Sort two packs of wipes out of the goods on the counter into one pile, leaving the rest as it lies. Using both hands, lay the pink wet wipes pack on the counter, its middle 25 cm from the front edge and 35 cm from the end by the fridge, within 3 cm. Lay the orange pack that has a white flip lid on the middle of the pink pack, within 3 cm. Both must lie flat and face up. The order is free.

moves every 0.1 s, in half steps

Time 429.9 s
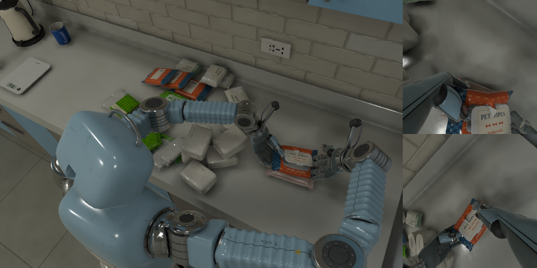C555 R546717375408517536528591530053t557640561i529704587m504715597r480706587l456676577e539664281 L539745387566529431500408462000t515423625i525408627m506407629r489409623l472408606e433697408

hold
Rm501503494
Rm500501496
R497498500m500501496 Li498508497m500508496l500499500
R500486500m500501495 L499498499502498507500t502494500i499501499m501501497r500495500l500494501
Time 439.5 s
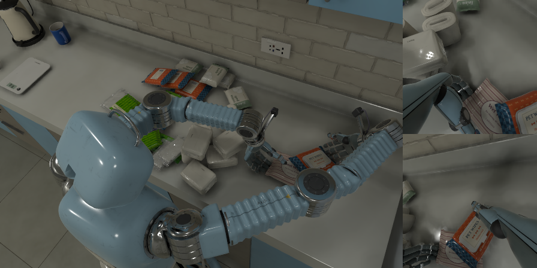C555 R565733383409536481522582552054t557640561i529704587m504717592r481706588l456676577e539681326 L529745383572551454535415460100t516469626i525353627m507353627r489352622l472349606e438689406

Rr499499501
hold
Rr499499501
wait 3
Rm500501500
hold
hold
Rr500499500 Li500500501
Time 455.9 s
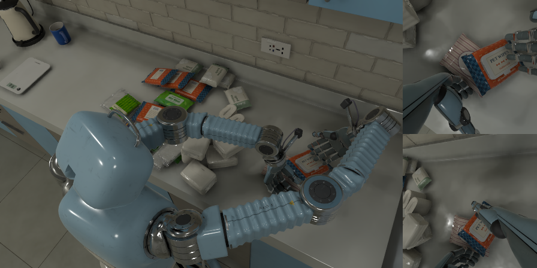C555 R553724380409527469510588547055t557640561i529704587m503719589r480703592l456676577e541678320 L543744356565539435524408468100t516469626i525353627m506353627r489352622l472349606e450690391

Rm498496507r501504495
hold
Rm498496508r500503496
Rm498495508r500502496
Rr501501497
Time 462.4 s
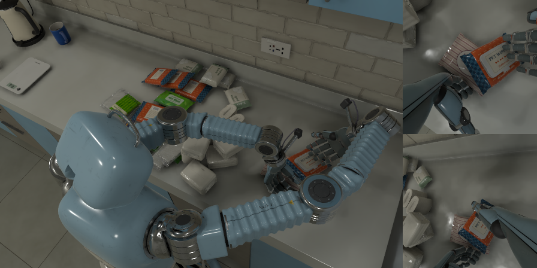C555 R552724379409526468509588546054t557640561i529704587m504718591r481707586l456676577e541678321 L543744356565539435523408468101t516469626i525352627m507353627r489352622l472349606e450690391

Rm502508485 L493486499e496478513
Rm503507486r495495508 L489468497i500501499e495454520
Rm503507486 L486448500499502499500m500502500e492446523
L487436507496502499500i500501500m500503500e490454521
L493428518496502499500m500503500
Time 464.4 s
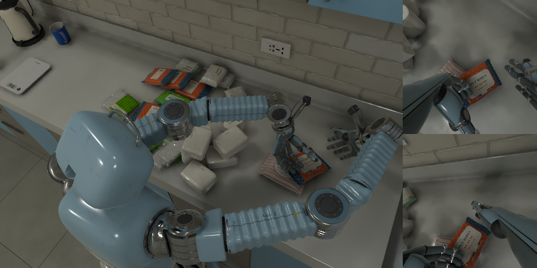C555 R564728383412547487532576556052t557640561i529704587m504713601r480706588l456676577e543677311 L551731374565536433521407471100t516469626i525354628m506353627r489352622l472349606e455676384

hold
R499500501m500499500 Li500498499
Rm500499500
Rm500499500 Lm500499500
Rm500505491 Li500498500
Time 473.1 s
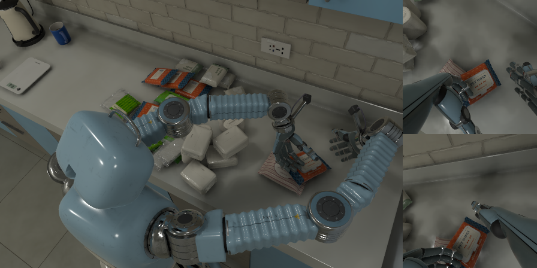C555 R565728383412546493536578551053t557640561i529704587m504715598r480706588l456676577e543676308 L552728375565536433521407471086t516465629i525362627m507363627r489362622l473360607e455673385

R503492483489528500500 L492484514500494500500i500513500m500512500r500512500l500511499e490482516
R504490482489530500500 L488492521501492499500i500512500m500512500r500512500l500511500e483480529
R504490479487532499500 L486500526503490500500t500496498i500512500m500512500r500512500l500512500
R503492480487532499500 L485502527503490500500t500491500i500512500m500512500r500512500l500512500
R501492482486530500500 L486500526503490500500t500488500i500512500m500512500r500512500l500512500
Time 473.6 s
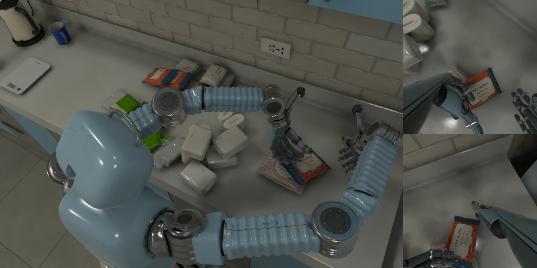C555 R566726378413547513549582529053t557640561i529704587m504715598r480706588l456676577e543670299 L549727381570536439523407471057t516454628i525381627m507382627r489381622l473378606e451669391

R500492483486530500500 L486502526503490500500t500488500i500512500m500512500r500512500l500512500
R500494486489530500500 L489502526503490500500t500488499i500506500m500505500r500505500l500505500
R498496484489530500500 L488504524501490501500t500488499i500505500m500505500r500505500l500505500
R497496486486530500500 L489508520500490500500t500488499i500504500r500503500
R497496489486532500500 L489508520501492499500t500489500i500503500
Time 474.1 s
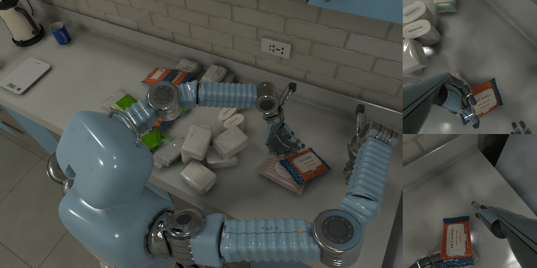C555 R566724375419550532553585503053t557640561i529704587m504715598r480706588l456676577e542666294 L546728388576537447526408472026t516435627i525393627m507393627r489393622l473390606e447668396

R494498492486530500500 L490510519503492500500t500494501
R494498492487530499500 L492510517501492501500t500495499i499504500m500503500
R494500492489530500500 L493512513501494501500t499500501i500501500m500501500
R491500494487530502500 L493512513501496499500t500499500i500501500
R491500497486530500500 L493514513501496499500t500501499i500498500
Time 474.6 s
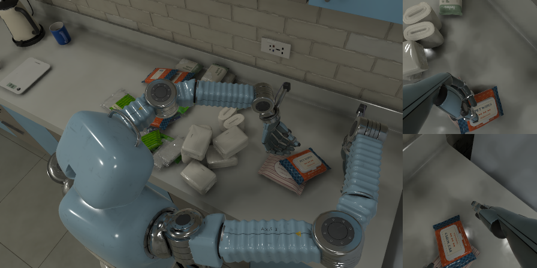C555 R565725373431555548550583477053t557640561i529704587m504715598r480706588l456676577e541664293 L545731393579538452527408472016t516428628i525396627m507396627r489394622l473391606e445668399

R490502499486530500500 L493514513501494501500
R491502497487530499500 L493512513501494501500i500499500
R489504497487530499500 L493512513501496499500
R487504499487532502500 L493512513501494499500
R487504502487532502500 L493514513500494500500
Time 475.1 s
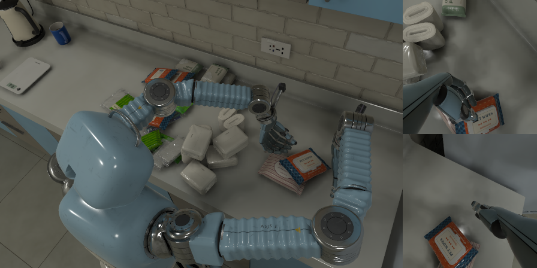C555 R564726373448562559539579452053t557640561i529704587m504715598r480706588l456676577e542663296 L543735397582538457528408472016t516427626i525395627m507395627r489394622l473391606e444670401

R489504503487528499500 L495514511501496501500
R490504502489524500500 L495512511501496501500
R490504502492518500500 L493512510501494499500
R494502500494512500500 L493510510
L496504504500498500500
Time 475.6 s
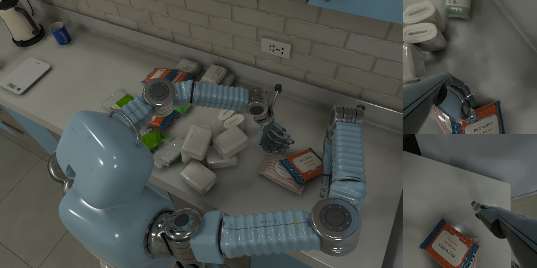C555 R562727374461567563527574438053t557640561i529704587m504715598r480706588l456676577e542664300 L542739400583539461529408473016t516427626i525395627m507395627r489394622l473391606e442671402

L499500501
hold
hold
hold
hold
hold
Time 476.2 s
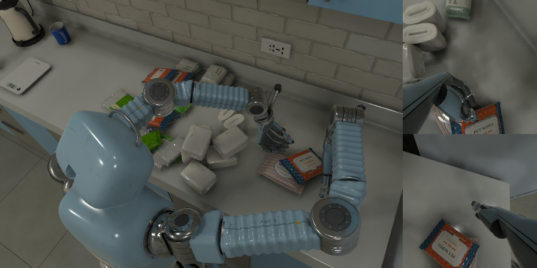C555 R562727374461567563527574438053t557640561i529704587m504715598r480706588l456676577e542664300 L542739400583539461530409473016t516427626i525395627m507395627r489394622l473391606e443671402

hold
Rt503499501i500498503m500505492
Rt519485512i499490514m501500498r501498503
Rt524458536i497476527m502478520r503490514l502497505
Rt504429557i496463533m502459530r506476524l507492514
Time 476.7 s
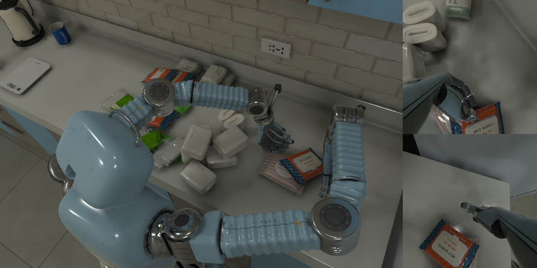C555 R562727374461567563527574438063t580615583i527687608m506703612r482700597l457674580e542664300 L542739400583539461530409473016t516427626i525395627m507395627r489394622l473391606e443671402

Rt460410556m501450525r507463528l513485521
Rt441423533i498475514m501467510r505466519l514484520
Rt451454510r503478510
Rt476477498m500491500r501490503l504495505
Rt489490497r500494501
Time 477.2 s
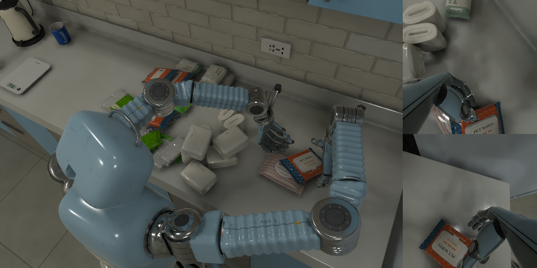C555 R562727374461567563527574438108t520526628i524656628m507658628r489659622l471656603e542664300 L542739400583539461530409473016t516427626i525395627m507395627r489394622l473391606e443671402

Rt495495498i500499500
hold
Rt499501500i500499500m500498500r500498500l501499501
R499502501t500508502i500488500m500488500r500487500l501493504 L499500499
R499510499t500510502m500488500l500491503 L500502497e504494496
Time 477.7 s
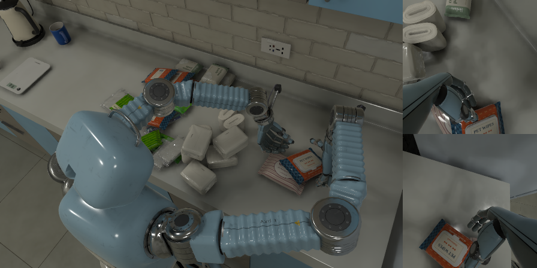C555 R562728374461567563527574438105t516527627i524648628m506648628r488648622l473651606e542664300 L542739400583539461530409473016t516427626i525395627m507395627r489394622l473391606e443671402

R500518497t500510500i500489500m500489500r500488500l500490501 L501506499
R500522494t500512500i500489500m500488500l499489499 L500506497
R501526496t500511500i500496500m500495500r500494500l500496499 L501508496
R501526496i500496500m500495500r500494500l500496500 L501508496
R501526496t500496499i501500500m500500499l500498500 L501508496
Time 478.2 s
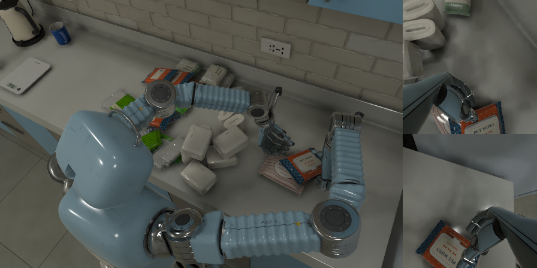C555 R563735373461567563527574438078t516542628i524637628m506636627r488636622l473639606e542666299 L543741399583539461530409473016t516427626i525395627m507395627r489394622l473391606e443671401

R499526496t500498501i500496500m500498500 L501508496
R499526496t500501500i500499500e500502500 L501508496
R501526496t500510500i500496500m500497500 L500506497
R500524497t500515500i500493501m500496500 L500504497
R499524499t500515500i499491501m500495500 L503504497
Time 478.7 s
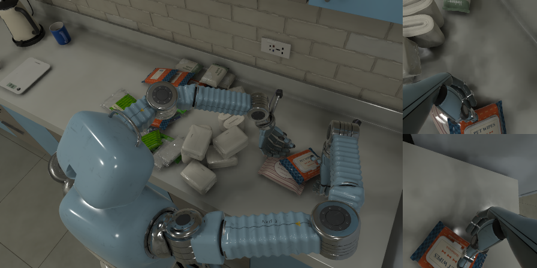C555 R563742372461567563527574438065t516550629i525630628m506633627r488635622l472637606e542667299 L543743398583539461530409473016t516427626i525395627m507395627r489394622l473391606e444673401

R497520500t500496499i500502499m500501500 L503504494
R497516503t500492499 L503504494
R494512506t500491499
R494510506 L501502496
R496508507 L503502494
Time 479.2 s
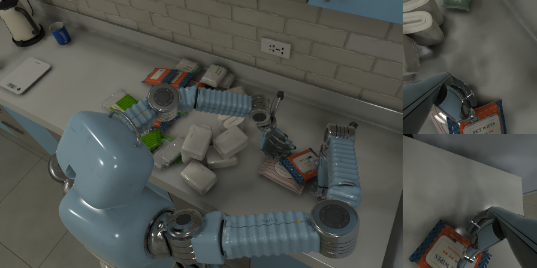C555 R562746373461567563527574438073t516544628i525634627m506634627r488635622l472637606e543669300 L544744397583539461530409473016t516427626i525395627m507395627r489394622l473391606e445674400

R496506507 L503502494
R496504504
hold
L499500499
hold
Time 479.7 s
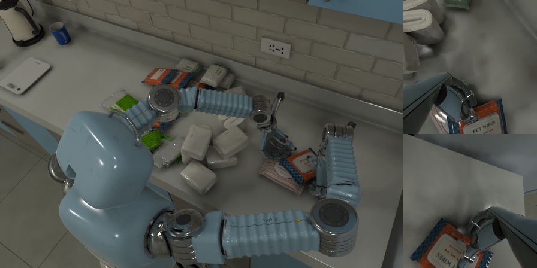C555 R561747374461567563527574438074t516544628i525634627m506634627r488635622l472637606e543670301 L544744396583539461530409473016t516427626i525395627m507395627r489394622l473391606e445674399

hold
Lr499499501
hold
hold
hold
Lr500499500
hold
hold
Lr501499500
hold
hold
Lr500498500
hold
hold
hold
hold
hold
Lr499499500
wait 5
Lr500499500
hold
hold
Lr501499501
hold
hold
hold
Lr500498500
hold
Lr499498500
Lr499499500
hold
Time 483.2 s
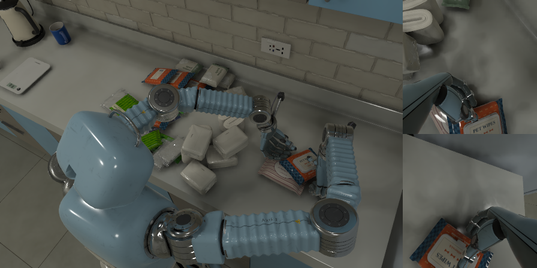C555 R561747374461567563527574438074t516544628i525634627m506634627r488635622l472637606e543670301 L544744396583539461530409473016t516427626i525395627m507395627r488394622l473391606e445674399

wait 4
Lr500499500
hold
hold
hold
R494498506
R492496511501500501500
R492494514
R492494514503502500500
R490492513
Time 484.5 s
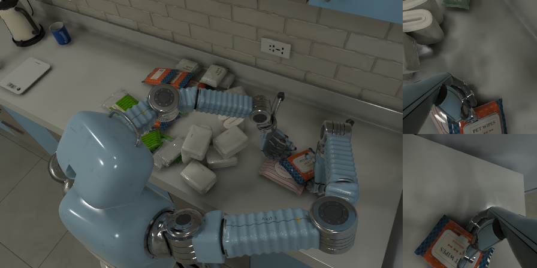C555 R560746377461566564526574439074t516544628i525634627m506634627r488635622l472637606e543670303 L544744396583539461530409473016t516427626i525395627m507395627r488394622l473391606e445674399

R490492513501500501500
R489492514503500503500
R489492514504500501500 Lr501499500
R490490513504500501500
R492492511503500503500i500499501
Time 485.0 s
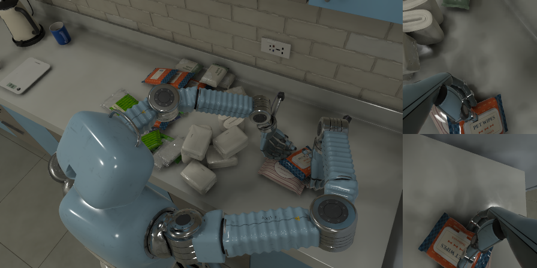C555 R557744380460564565526576440075t516544628i525635627m506635627r488635622l472637606e543670304 L544744396583539461530409473016t516427626i525395627m507395627r489394622l473391606e445674399

R494494509
Ri500498501 Lm499499500r499499501
Ri500497501
Rm501499501
R499500499i500497500
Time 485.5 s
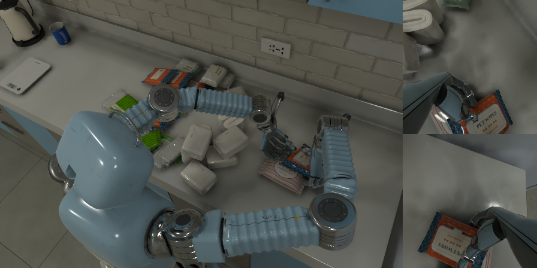C555 R557743382460564566525577441074t516544628i525635628m506634627r488635622l472637606e543670304 L544744396583539461530409473016t516427626i525395627m506395627r489394623l473391606e445674399

hold
Rm500500499 Lm501499501
hold
hold
Lr500500499
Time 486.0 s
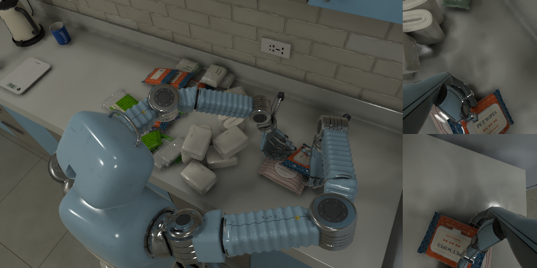C555 R557743381460564566525577441073t516544628i525633628m507634627r488635622l472637606e543670304 L544744396583539461530409473017t516427626i525395627m507394628r489394623l473391606e445674399

Ri499500500
Lm500501500
hold
Lr500499501
hold
hold
Ri501500499 Lm499500499r500499500
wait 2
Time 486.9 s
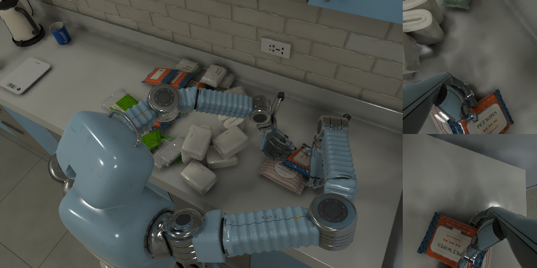C555 R557743381460564566525577441074t516544628i525634627m507634627r488635622l472637606e543670304 L544744396583539461530409473016t516427626i525395627m506395627r489395622l473391606e445674399

Lm500499500r500498500
hold
Ri500499501
hold
hold
hold
Lm501499501
hold
Lr500499501
Ri499499500
hold
hold
hold
Ri500499500 Lm499501500r500500499
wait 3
Ri501499500
Lr500499501
hold
hold
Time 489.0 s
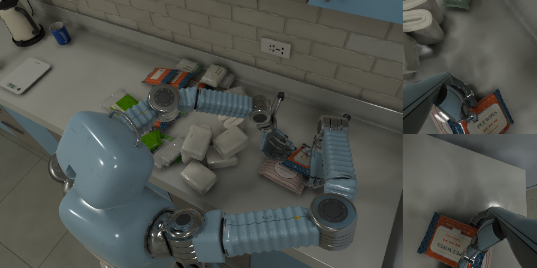C555 R557743381460564566525577441074t516544628i525634627m507634627r488635622l472637606e543670304 L544744396583539461530409473016t516427626i525395627m506395628r489394623l473391606e445674399

hold
Lm501499499
Lr499499500
hold
hold
Ri499499500 Lr500498500
Lm500500501
Lm499500501
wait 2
L500500503503504500500r501499500
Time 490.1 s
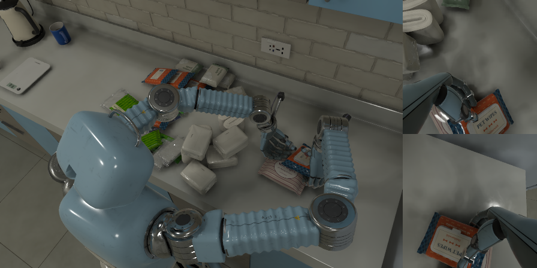C555 R557743381460564566525577441074t516544628i524634627m507634627r488635622l472637606e543670304 L544744396583539461530409473016t516427626i525395627m506395627r488394623l473391606e445674399

L500500506503508500500
L503502508504514501500
Ri501500500 L504504513509520503500r500499500
L507506513511524503500
L511506511511526503500
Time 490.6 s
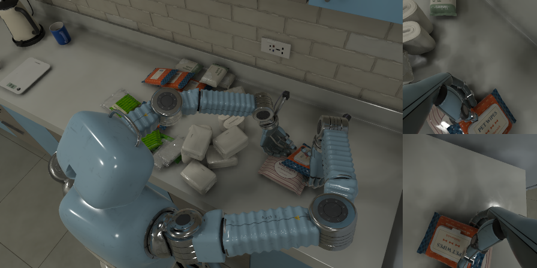C555 R557743381460564566525577441074t516544628i525634627m507634627r488635622l472637606e543670304 L545745398575544451527411462016t516427626i525395627m506395627r489394622l473391606e448677396

L513506507510524501500
L510506504508520500500
L508504500506512500500r499500500
R499498501 L507502498503506500500
R497498506501500501500i499499500 Lr500501500
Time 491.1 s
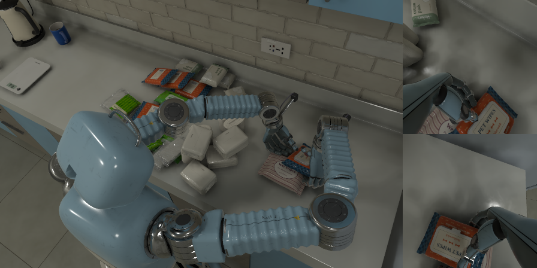C555 R557743381460564566525577441074t516544628i525635627m507634627r488635622l472637606e543670304 L547747399566548442521414453016t516427626i525395627m506395627r488393622l473391606e452681389

R494498509503498503500 L501500499
R493498513503498503500
R493496513501498504500
R493496513501498504500
R492496514503498503500 Lm501500500
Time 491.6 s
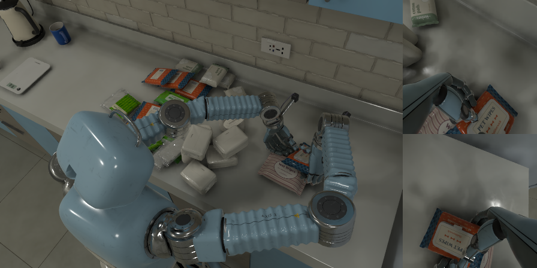C555 R555743385457561566523579443074t516544628i524635627m507634627r488635622l472637606e543671306 L548747399566548442521414453016t516427626i525395627m506394627r489394622l473391606e452681389

R492496514503498503500
R493496513503498503500
R495496511501498504500
R495498511501498504500i501498500
R496498507501498501500 Lm500501499
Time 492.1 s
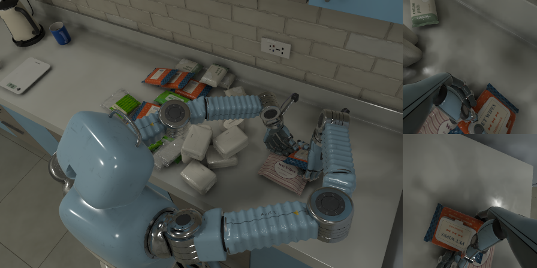C555 R554742388453558567521581445074t516544628i525635627m507634627r488635622l472637606e543672309 L548747399566548442521414453016t516427626i525395627m507394627r489394622l473391606e452681389

hold
Lm499501500
hold
hold
Ri499498500
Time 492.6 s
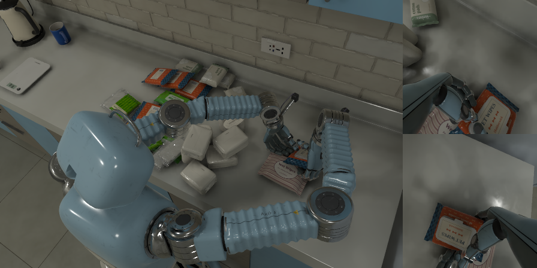C555 R554742388453558567522581445074t516544628i525634627m507634627r488635622l472637606e543672309 L548747399566548442521414453016t516427626i525395627m506395627r489394622l473391606e452681389

hold
hold
hold
Ri500499501
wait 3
Lm501500500
hold
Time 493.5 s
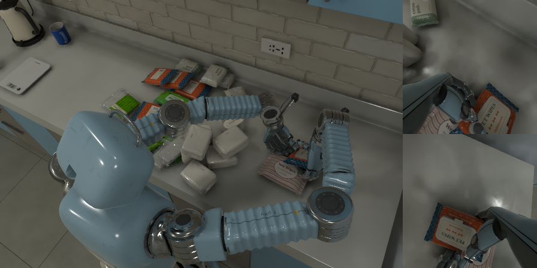C555 R554742388453558567522581445074t516544628i525634628m507634627r488635622l472637606e543672309 L548747399566548442521414453016t516427626i525395627m507395627r489394622l473391606e452681389

hold
hold
hold
hold
Lm499500500
Ri501498500
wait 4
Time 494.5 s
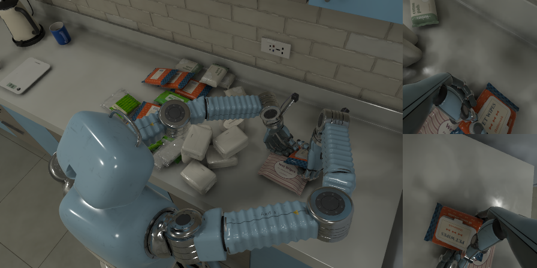C555 R554742388453558567521581445074t516544628i526634628m507634627r488635622l472637606e543672309 L548747399566548442521414453016t516427626i525395627m506395627r489394622l473391606e452681389

Ri499499500
hold
hold
hold
Lm501500500
hold
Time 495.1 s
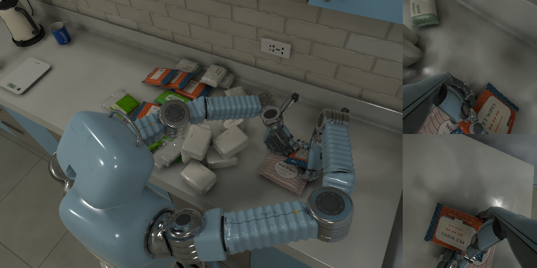C555 R554742388453558567522581445074t516544628i525634627m507634627r488635622l472637606e543672309 L548747399566548442521414453016t516427626i525395627m507395627r489394622l473391606e452681389

Ri500498499
hold
hold
Ri500499500
Ri500499501 Lm499501500
hold
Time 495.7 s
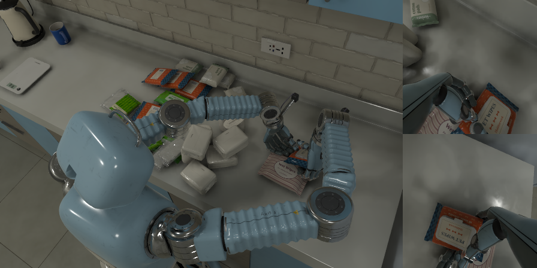C555 R554742388453558567522581445074t516544628i525634627m507634627r488635622l472637606e543672309 L548747399566548442521414453016t516427626i525395627m507395627r489394622l473391606e452681389

Ri500499501
hold
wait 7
R500500497501500501500t500505500i500494500m499495500r500495500l500495500 Lm501500500
R501500496506500503500i500495500
R503500494507502504500t500505500i500495500m500495500r500495500l500496500
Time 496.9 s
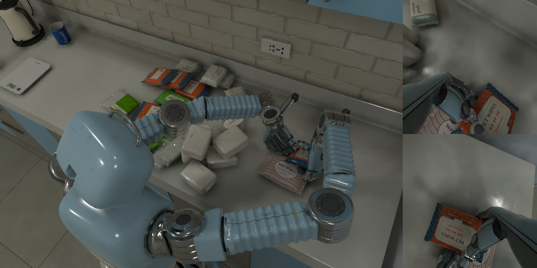C555 R554742388452556568521582446067t516548628i525631627m506630627r489632622l472633607e543672308 L548747399566548442521414453016t516427626i525395627m507395627r489394622l473391606e452681389

R503502494507502504500t500505500i500495500m500495500r500495500l500496500
R501502493504502504500t500505500i500495500m500495500r500495500l500496500 L497498500
R501502493504500504500t500505500i500495500m500495500r500495500l500496500 L497496500m499499501
R501502493507500504500t500505500i500495501m500495501r500495500l500496500 L496494501
R501502493507502504500t500505499i500495500m500495500r500495500l500496500 L496494501m499500500
